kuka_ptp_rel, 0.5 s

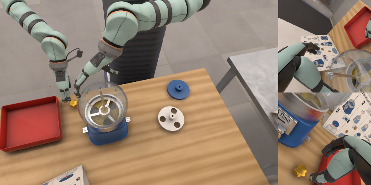R joints 18 66 -40 112 46 -63 74, 437 -330 117, 0 0 -100, 100 -4 0, 50, tips 12 8 105, 18 70 105, 4 70 105. L joints 87 1 -57 55 76 -71 23, 540 -195 320, 19 7 -98, -47 88 -3, 81, tips 13 28 93, 17 -107 93, 3 -107 95. Torso joints 316. Camera 862 -159 825, -48 14 -86, 15 99 8

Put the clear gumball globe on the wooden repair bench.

R: PTP_REL {A1 -0.04, A2 0.03, A3 0.02, A4 0.06, A5 -0.03, A6 0.01, A7 0.03}
R: GRIP(50.3)
L: PTP_REL {A1 -3.66, A2 -2.06, A3 -1.44, A4 -4.74, A5 -3.43, A6 6.12, A7 -4.91}
L: SET_thumb({thumb_x 0.0, thumb_y -4.2, thumb_z 2.3})
L: SET_index({index_x -0.1, index_y 7.1, index_z 5.5})
L: SET_middle({middle_x 0.0, middle_y 6.3, middle_z 4.7})
